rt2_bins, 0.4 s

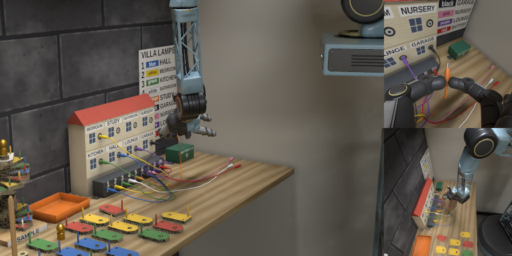R 659 -305 174, 32 -76 -57, -88 -46 13, 3, tips 0 -16 159, 30 126 155, 0 10 160, -30 126 155. Base. Camera 233 1792 709, 17 -96 -23, -98 -17 0

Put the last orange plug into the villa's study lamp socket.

0 183 181 144 169 154 198 255 128 128 128 128 128 128 128 128 128 128 128 128 128 128 128
